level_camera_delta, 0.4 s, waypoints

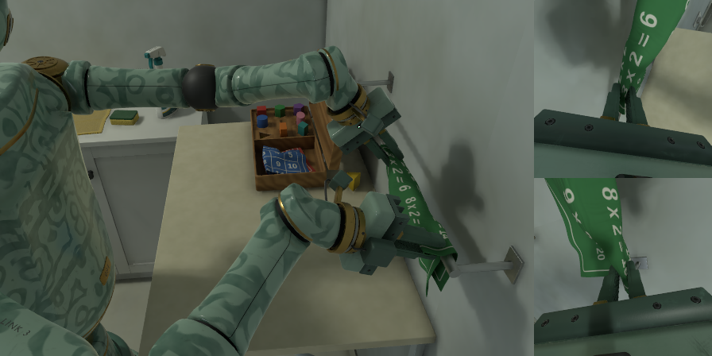R 217 469 449, 93 35 7, 35 -94 3, 14. L 207 457 660, 63 78 3, -78 63 -5, 11. Base. Camera 805, -2 60 80, 100 4 0

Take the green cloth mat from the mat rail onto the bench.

R497499499500500500496 L497497499500500500495 B500500500
